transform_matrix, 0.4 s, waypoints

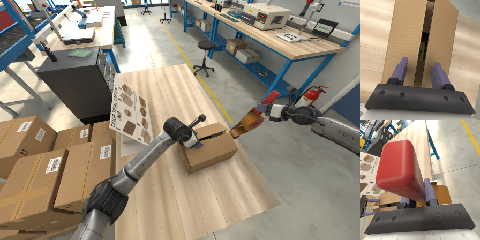R 607 -502 247, 83 31 -47, 15 -92 -36, 22. L 549 -163 154, 9 -58 -81, -99 -16 0, 54. Base. Head -12 50. Camera 236 -16 705, 63 -13 -77, -21 -98 0
right matrix: 0.543 0.146 0.827 0.607 -0.228 -0.922 0.313 -0.502 0.808 -0.358 -0.468 0.247; gripper: 0.022
left matrix: 0.128 -0.987 0.094 0.549 -0.797 -0.159 -0.582 -0.163 0.590 -0.001 -0.808 0.154; gripper: 0.054
base: 0.000 0.000 0.000
head: -0.210 0.872

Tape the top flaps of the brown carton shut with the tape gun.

right matrix: 0.547 0.142 0.825 0.603 -0.249 -0.913 0.323 -0.474 0.799 -0.382 -0.464 0.228; gripper: 0.000
left matrix: 0.130 -0.987 0.093 0.548 -0.800 -0.160 -0.579 -0.163 0.586 0.001 -0.810 0.121; gripper: 0.038
head: -0.212 0.872
